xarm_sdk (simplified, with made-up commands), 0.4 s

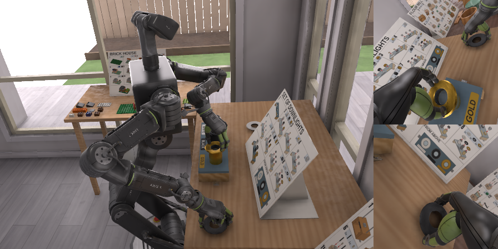R 136 -430 836, -1 0 -100, 100 -6 -1, 80, tips 15 0 125, 24 95 126, 6 95 126, -10 40 60, -21 40 55. L 232 -140 970, 1 0 -100, -57 82 0, 58, tips 14 -11 124, 24 -84 125, 6 -82 125, -10 -40 66, -21 -39 59. Base. Camera -52 -1200 1752, 13 84 -52, 98 -21 -8
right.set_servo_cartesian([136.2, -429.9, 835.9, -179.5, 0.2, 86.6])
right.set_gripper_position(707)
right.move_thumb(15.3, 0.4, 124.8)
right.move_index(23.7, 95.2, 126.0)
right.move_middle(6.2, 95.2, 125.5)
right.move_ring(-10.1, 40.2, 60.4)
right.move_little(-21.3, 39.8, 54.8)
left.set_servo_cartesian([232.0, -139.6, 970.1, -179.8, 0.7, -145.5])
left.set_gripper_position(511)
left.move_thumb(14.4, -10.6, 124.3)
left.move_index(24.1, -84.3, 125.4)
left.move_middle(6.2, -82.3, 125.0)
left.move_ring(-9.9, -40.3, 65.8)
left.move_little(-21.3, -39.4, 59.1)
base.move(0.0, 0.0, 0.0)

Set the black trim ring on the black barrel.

right.set_servo_cartesian([136.8, -431.0, 836.1, -179.5, 0.2, 86.6])
right.set_gripper_position(578)
right.move_thumb(15.3, 12.9, 125.5)
right.move_index(23.7, 89.4, 126.6)
right.move_middle(6.3, 88.4, 125.5)
right.move_ring(-10.1, 41.3, 57.4)
right.move_little(-21.3, 40.8, 52.9)
left.set_servo_cartesian([230.6, -135.9, 953.3, -180.2, 0.8, -145.4])
left.set_gripper_position(648)
left.move_thumb(18.4, -0.6, 124.3)
left.move_index(24.3, -84.8, 125.5)
left.move_middle(6.4, -93.4, 127.0)
left.move_ring(-9.9, -40.4, 65.4)
left.move_little(-20.6, -38.7, 58.9)
base.move(-0.1, 0.1, 0.0)
